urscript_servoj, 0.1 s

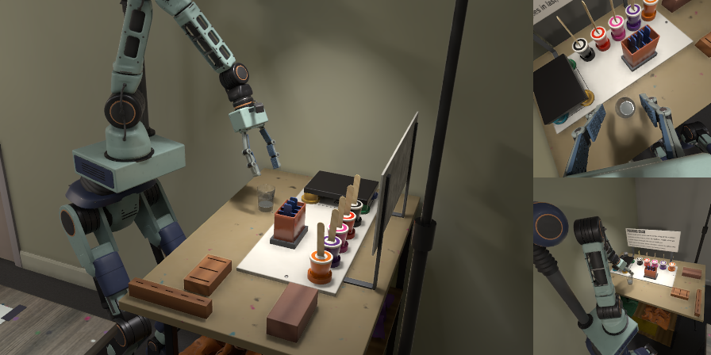R joints -45 8 1 135 127 -27 -85, 387 223 146, 47 -2 -88, -6 -100 -1, 76. Torso joints 328. Base. Camera 1317 -922 775, -57 71 -41, 77 64 2
servoj([-0.7769, 0.1438, 0.0197, 2.3615, 2.2219, -0.4640, -1.4826])
rq_move(114)
set_torso([0.328])
set_base([0.000, 0.000, 0.0000])

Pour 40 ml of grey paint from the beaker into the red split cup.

servoj([-0.6766, 0.1170, 0.0748, 2.2808, 2.5509, -0.5401, -1.8565])
